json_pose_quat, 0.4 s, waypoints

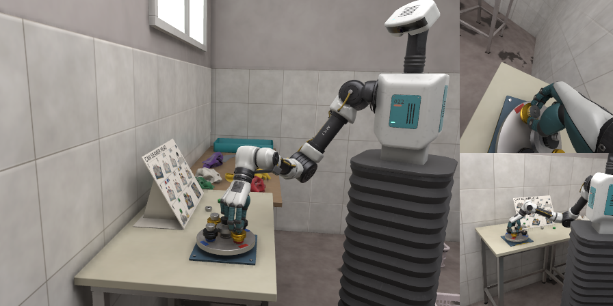R 504 -357 946, 0 0 -100, 98 22 0, 24, tips 16 28 124, 24 66 125, 6 66 125, -10 40 64, -21 39 58. Base. Camera 1339 199 1379, -80 -57 -20, -58 81 2
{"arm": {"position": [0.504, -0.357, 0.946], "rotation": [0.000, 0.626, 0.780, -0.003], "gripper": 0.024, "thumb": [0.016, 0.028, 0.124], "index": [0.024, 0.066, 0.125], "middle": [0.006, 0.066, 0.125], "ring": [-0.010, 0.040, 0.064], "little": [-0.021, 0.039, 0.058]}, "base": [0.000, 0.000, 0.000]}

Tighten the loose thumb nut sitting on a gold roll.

{"arm": {"position": [0.505, -0.356, 0.945], "rotation": [-0.003, 0.651, 0.759, -0.003], "gripper": 0.008, "thumb": [0.015, 0.037, 0.122], "index": [0.023, 0.060, 0.124], "middle": [0.006, 0.062, 0.123], "ring": [-0.010, 0.040, 0.059], "little": [-0.021, 0.039, 0.054]}}
